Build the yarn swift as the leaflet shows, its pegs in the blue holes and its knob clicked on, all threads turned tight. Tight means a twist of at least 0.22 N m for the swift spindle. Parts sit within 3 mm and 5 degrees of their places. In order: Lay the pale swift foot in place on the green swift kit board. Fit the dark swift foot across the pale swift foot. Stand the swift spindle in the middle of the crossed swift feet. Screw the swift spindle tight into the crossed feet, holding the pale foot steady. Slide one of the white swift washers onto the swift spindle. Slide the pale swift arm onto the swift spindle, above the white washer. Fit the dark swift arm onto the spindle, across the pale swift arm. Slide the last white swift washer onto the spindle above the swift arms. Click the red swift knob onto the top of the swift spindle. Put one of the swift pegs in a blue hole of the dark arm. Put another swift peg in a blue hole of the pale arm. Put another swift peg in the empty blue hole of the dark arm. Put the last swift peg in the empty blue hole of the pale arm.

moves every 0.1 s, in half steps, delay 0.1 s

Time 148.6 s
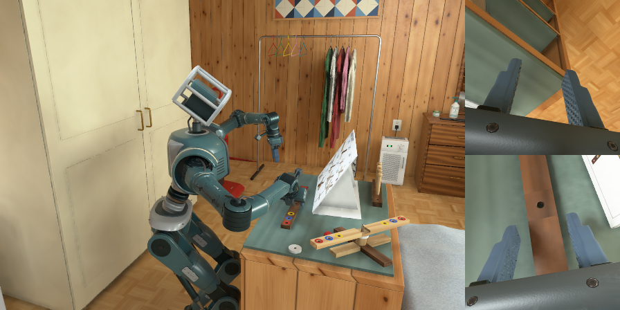C518 R566665590526568568593500464050e506628493 L555649682513599504487498599044e507608741

R501522503
R500518500
R501510498
hold
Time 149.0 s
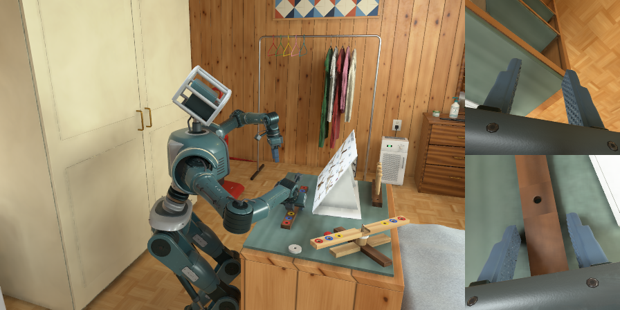C518 R566669590526568568593500464050e506630493 L555649682513599504487498599044e507608741

hold
hold
R500500500500500500460
R500500500500500500460
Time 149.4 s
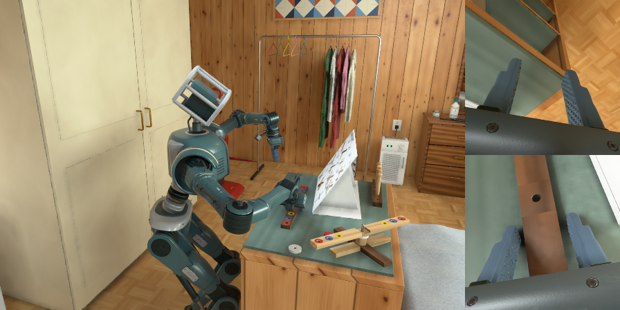C518 R566669590526568568593500464044e506630493 L555649682513599504487498599044e507608741

R500500500500500500460
R500500500500500500464
hold
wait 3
R500482500
